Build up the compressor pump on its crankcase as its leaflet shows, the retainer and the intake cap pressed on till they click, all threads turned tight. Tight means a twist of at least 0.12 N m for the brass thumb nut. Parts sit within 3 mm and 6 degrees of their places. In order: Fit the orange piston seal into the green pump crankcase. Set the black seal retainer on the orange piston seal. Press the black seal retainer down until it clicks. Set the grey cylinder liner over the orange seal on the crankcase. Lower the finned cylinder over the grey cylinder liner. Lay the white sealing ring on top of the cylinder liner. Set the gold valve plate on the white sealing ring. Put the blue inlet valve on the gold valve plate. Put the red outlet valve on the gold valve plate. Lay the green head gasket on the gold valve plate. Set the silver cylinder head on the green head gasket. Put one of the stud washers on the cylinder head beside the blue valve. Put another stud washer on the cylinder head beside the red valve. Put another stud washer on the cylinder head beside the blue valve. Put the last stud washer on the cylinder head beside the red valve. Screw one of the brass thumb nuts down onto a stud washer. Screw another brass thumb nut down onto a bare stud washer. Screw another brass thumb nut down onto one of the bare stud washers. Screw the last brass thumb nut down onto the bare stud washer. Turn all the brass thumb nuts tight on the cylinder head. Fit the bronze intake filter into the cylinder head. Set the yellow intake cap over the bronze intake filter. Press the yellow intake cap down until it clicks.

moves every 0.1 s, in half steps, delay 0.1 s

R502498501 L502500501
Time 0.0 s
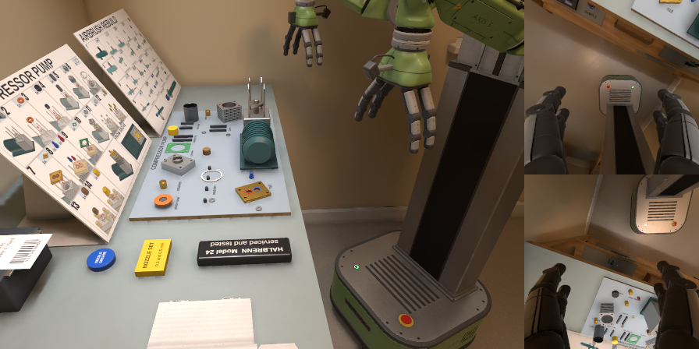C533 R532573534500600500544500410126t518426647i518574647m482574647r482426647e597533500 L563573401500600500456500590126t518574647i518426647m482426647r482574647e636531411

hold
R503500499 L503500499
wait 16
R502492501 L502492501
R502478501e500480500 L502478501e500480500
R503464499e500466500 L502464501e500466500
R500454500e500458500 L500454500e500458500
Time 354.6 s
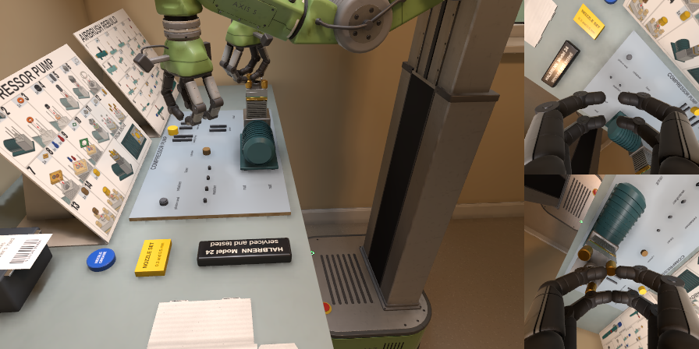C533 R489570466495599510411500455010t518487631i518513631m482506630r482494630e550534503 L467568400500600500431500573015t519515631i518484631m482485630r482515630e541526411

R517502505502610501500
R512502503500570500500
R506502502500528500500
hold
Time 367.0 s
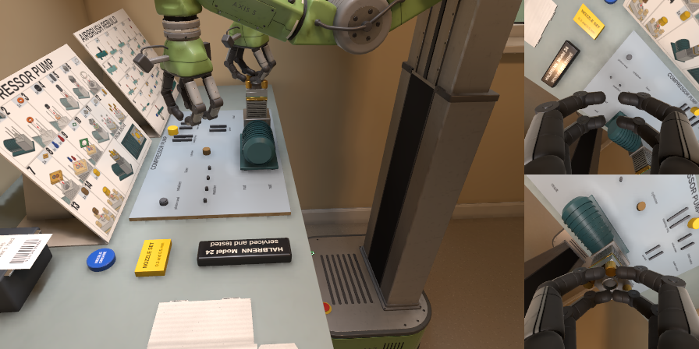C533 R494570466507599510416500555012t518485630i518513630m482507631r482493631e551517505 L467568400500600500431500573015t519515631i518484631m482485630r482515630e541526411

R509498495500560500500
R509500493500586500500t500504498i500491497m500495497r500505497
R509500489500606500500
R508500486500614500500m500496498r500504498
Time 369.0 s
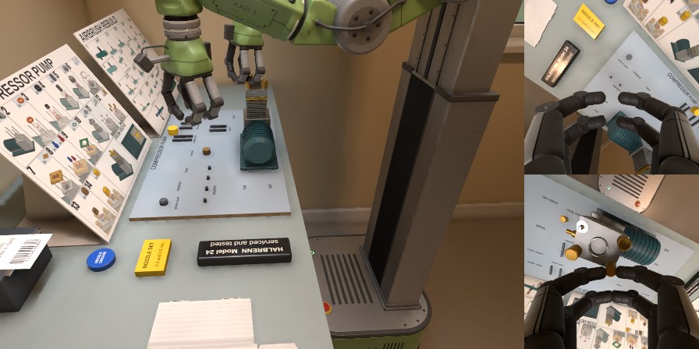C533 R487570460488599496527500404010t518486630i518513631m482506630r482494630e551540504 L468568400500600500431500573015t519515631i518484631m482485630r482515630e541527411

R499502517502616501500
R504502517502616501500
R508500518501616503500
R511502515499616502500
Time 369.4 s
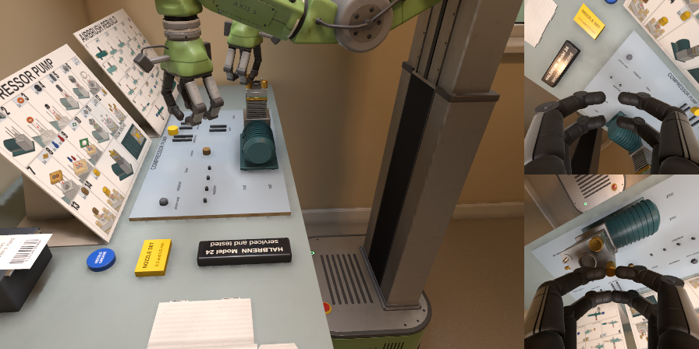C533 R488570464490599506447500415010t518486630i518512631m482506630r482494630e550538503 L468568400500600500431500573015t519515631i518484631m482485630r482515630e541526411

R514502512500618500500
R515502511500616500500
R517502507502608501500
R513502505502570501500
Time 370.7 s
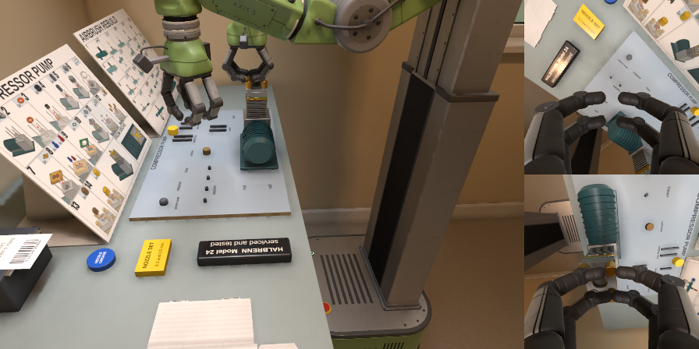C533 R491570466500599512400500499013t518484630i518513631m482508630r482493630e550530504 L467568400500600500431500573015t519515631i518484631m482485630r482515630e541526411

R490498498500410500500t500500501i500502500m500507500r500493500
R487500495500390500500t500502500
R488498493500386500500
R489498491500386500500
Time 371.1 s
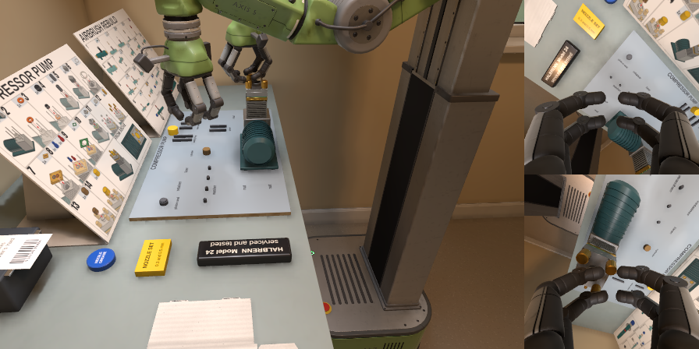C533 R488570465492599509425500434014t518485631i518515631m482514630r482486630e552529505 L467568400500600500431500573015t519515631i518484631m482485630r482515630e541526411

R492498488499384502500
R497500486499384502500
R500498485500384500500
R502498486500386500500r500500501
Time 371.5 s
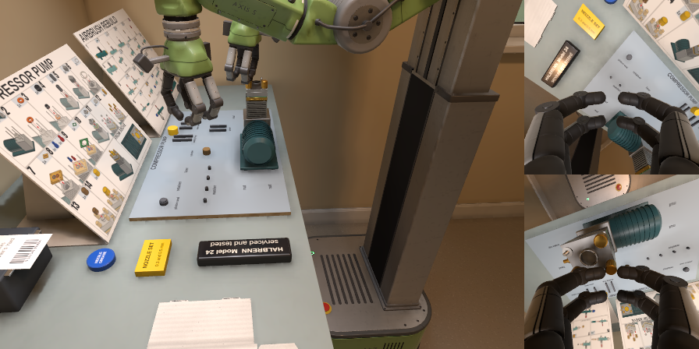C533 R487570462488599500499500400014t518485630i518515631m482514630r482486630e554528506 L467568400500600500431500573015t519515631i518484631m482485630r482515630e541526411

R506498485500386500500
R510500487500386500500
R511500489500384500500
R515500491500384500500
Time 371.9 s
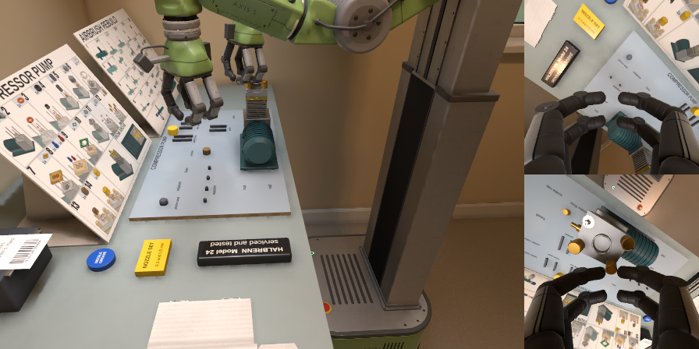C533 R488570459492599491573500432014t518485630i518515631m482514630r482486631e555526507 L467568400500600500431500573015t519515631i518484631m482485630r482515630e541526411

R516498492500384500500
R517498496500384500500
R517498501500384500500
R518500503500386500500
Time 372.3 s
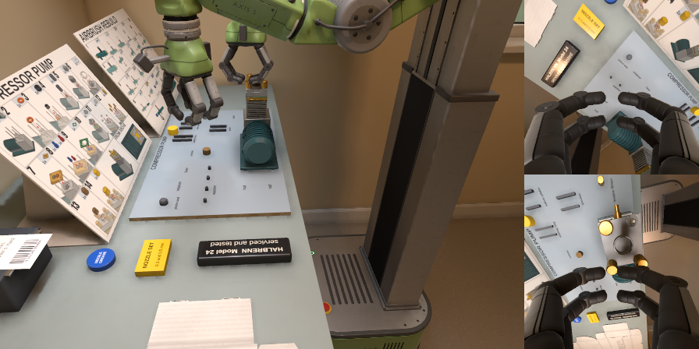C533 R492570457501599488600500509014t518485630i518515631m482514630r482486631e554522507 L467568400500600500431500573015t519515631i518484631m482485630r482515630e541526411

R517500505500386500500
R516498509500384500500e492482494 Le498502499
R514498512500384500500e492490494 Le498504499
R512500514500384500500e492494494 Le498504499
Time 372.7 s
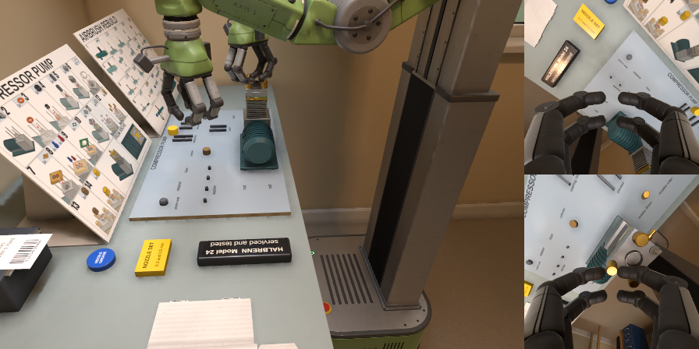C533 R495570459509599493561500579014t518485630i518515631m482514630r482486631e552519506 L467568400500600500431500573015t519515631i518484631m482485630r482515630e541527411

R509498515500384500500e492492494 Le498504499
R506498518500384500500
R503498519500384500500e493494495
R499500517500384500500e496502494
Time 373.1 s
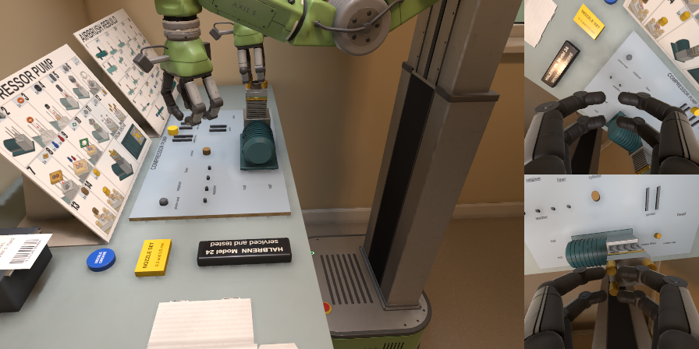C533 R496570463512599502483500598014t518485630i518515631m482514630r482486631e551517505 L467568400500600500431500573015t519515631i518484631m482485630r482515630e541527411

R496502516500384500500e498498495
R490502513500384500500e499494497
R491504511500392500500
R495504507500430500500
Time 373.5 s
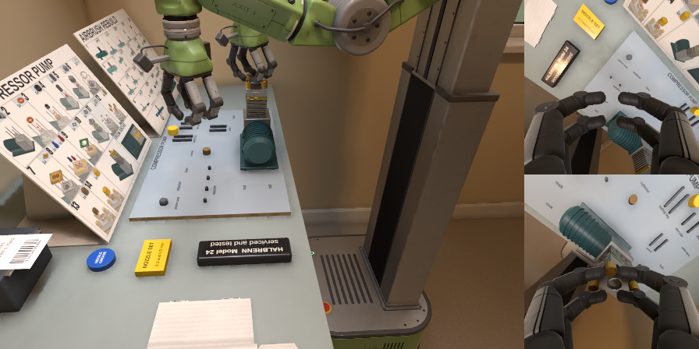C533 R494570465507599510417500555014t518485630i518515631m482514630r482486631e552516505 L467568400500600500431500573015t519515631i518484631m482485630r482515630e541527411

hold
hold
hold
R502498501500502500500t500505501i500495500m500496501r500506500
R502498501500504500500
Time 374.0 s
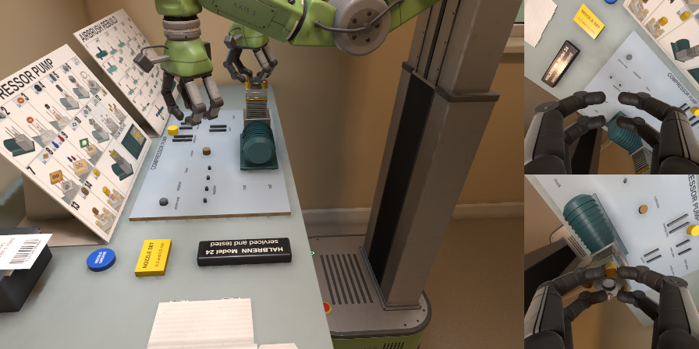C533 R493570466505599511411500545012t518486631i518514631m482514630r482486631e552515505 L467568400500600500431500573015t519515631i518484631m482485630r482515630e541527411

R502498501500508500500t500499500i500495500m500495500
R503500503500510500500t500499499i500500499m500495500r500506500
R504502502500516500500m500495500r500505500
R504502500500524500500m500495500
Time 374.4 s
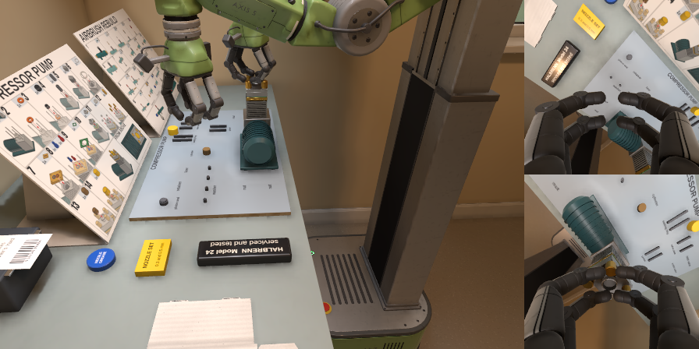C533 R494570466506599510414500552012t518486631i518513631m482508631r482494631e552516505 L467568400500600500431500573015t519515631i518484631m482485630r482515630e541527411

R508500497500540500500t500502499i500496499m500498499r500502498
R509500495500560500500t500504498i500493497m500496496r500505496
R508500492500586500500
R509500489500604500500t500504499i500492497m500496497r500505497 Le500492500
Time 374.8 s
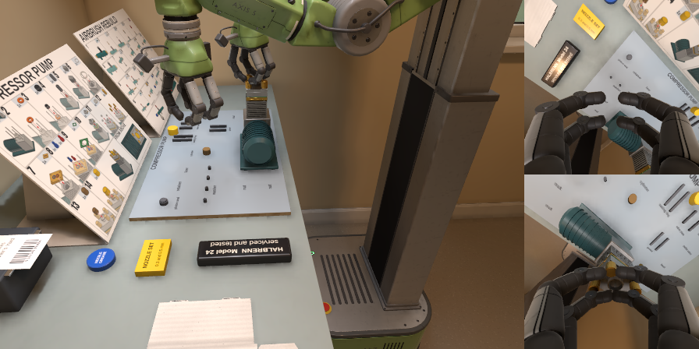C533 R495570464510599507443500582010t518486630i518513631m482507630r482495630e551518505 L467568400500600500431500573015t519515631i518484631m482485630r482515630e541527411

R508500486500614500500
R504500484500616500500
R502502484500618500500
R498502484500616500500
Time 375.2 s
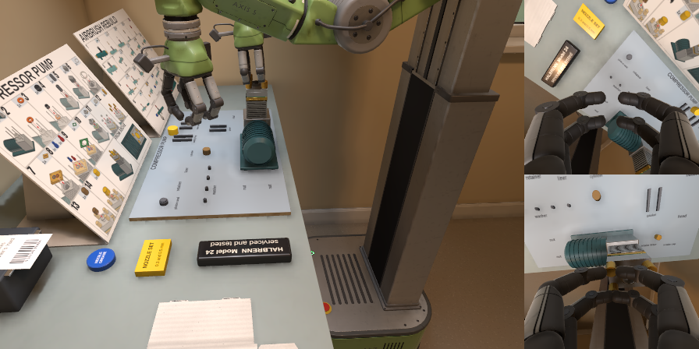C533 R496570461511599497523500597010t518487631i518513631m482507630r482495630e551524505 L467568400500600500431500573015t519515631i518484631m482485630r482515630e541526411

R495502485500616500500
R491502485500616500500
R489502489498616499500
R486502492498616499500
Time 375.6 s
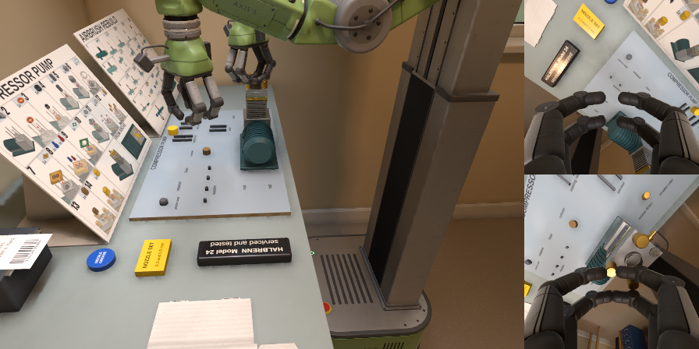C533 R493570458506599489588500548010t518487631i518513631m482507630r482495630e551532505 L467568400500600500431500573015t519515631i518484631m482485630r482515630e541526411

R484502496500616500500
R484502498500616500500
R484502502500616500500
R485502505500616500500
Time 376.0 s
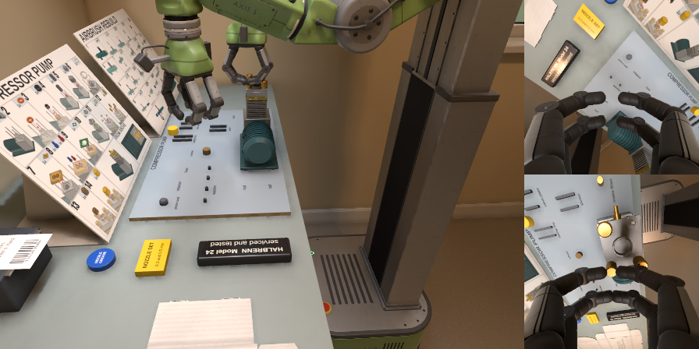C533 R490570458496599489595500468010t518487631i518513631m482507630r482495630e551538505 L468568400500600500431500573015t519515631i518484631m482485630r482515630e541526411

R486502507499618502500
R487502510499616502500
R490502513500616500500
R494502515500616500500i500491495m500495498r500505497
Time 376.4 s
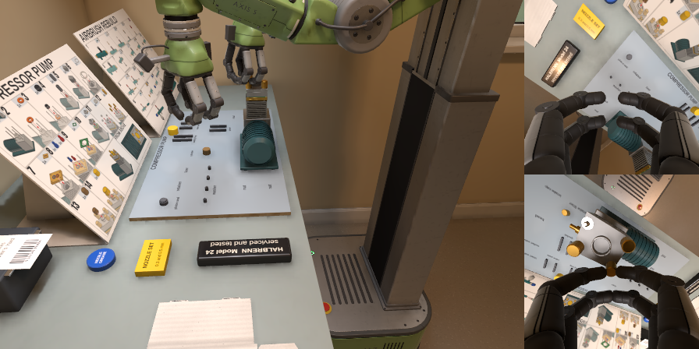C533 R488570460489599495539500408010t518487631i518513631m482507630r482495630e551540504 L468568400500600500431500573015t519515631i518484631m482485630r482515630e541526411

R496502516502616501500
R499502517502616501500
R503502519499616502500
R506502518499616502500
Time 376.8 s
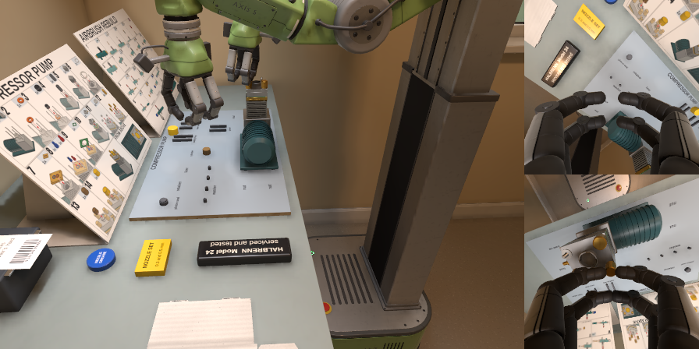C533 R487570463489599505457500410010t518486631i518513631m482507630r482495630e550540503 L467568400500600500431500573015t519515631i518484631m482485630r482515630e541526411

R511502515500616500500
R514502512502618501500i500493497m500496498
R516502509502618501500
R517502507500608500500
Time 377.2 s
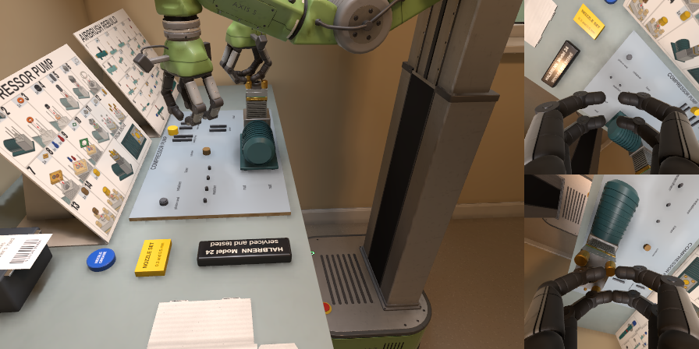C533 R490570466496599512404500472010t518486631i518512630m482507630r482495630e550534503 L467568400500600500431500573015t519515631i518484631m482485630r482515630e541526411

R511502505500570500500
hold
Rt500505498i500492496m500495497
Ri500491495m500494496r500506496
